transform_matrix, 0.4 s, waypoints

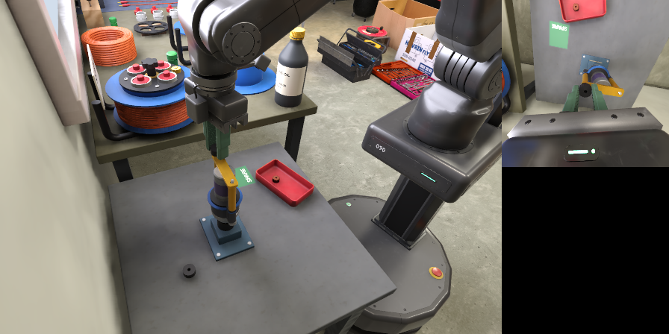R 589 -184 909, 0 0 -100, -3 100 0, 23. Base. Camera 818 179 1265, -47 -55 -69, -78 62 4
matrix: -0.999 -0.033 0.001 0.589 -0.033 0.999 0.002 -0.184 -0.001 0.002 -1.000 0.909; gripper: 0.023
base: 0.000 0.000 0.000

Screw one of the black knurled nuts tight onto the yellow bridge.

matrix: -1.000 0.006 0.000 0.589 0.006 1.000 0.002 -0.184 0.000 0.002 -1.000 0.909; gripper: 0.036
